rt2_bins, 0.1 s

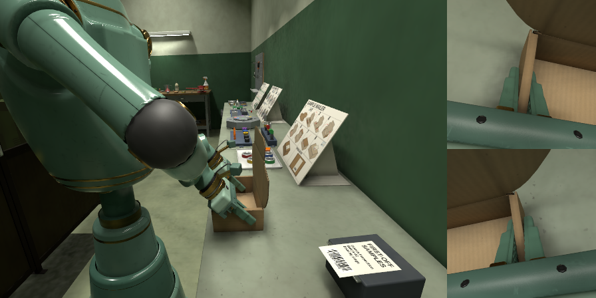R 404 -106 40, 70 2 -71, 3 -100 0, 9. L 391 103 27, 68 2 -73, 2 -100 -1, 9. Base. Camera 357 -666 419, -3 95 -31, 100 2 -3

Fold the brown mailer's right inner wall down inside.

0 128 128 124 128 128 128 236 128 128 128 128 128 128 255 128 128 128
